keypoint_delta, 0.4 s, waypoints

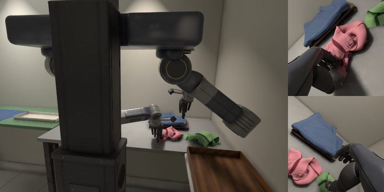R 242 307 947, 1 99 13, 8 -13 99, 64, tips 15 7 125, 21 86 125, 4 86 125, -13 87 122, -28 89 109. L 100 458 916, 1 100 4, -23 4 -97, 34, tips 15 -22 124, 21 -72 125, 4 -71 125, -13 -72 121, -28 -74 109. Base. Camera 1259, 0 21 98, 100 -2 0

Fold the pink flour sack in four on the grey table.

R500500500500499504500500495t500500500i500500500m500500500r500500500l500501500 L500504501501499504498499495t500500500m500500500r500500500l500500500 B500500500
